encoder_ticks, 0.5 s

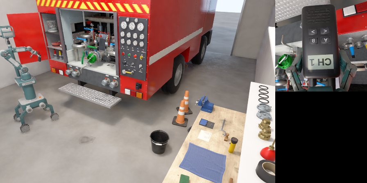R joints 0 -41 135 1 46 0, 299 11 1164, 64 0 -77, 0 100 0, 58. Base. Camera -577 -3403 2158, 60 65 -47, 74 -67 1
2046,1585,3586,2055,2572,2048,58,0,0,2048

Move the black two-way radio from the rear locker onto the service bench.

2025,1585,3586,2034,2573,2077,48,-2,-123,1987
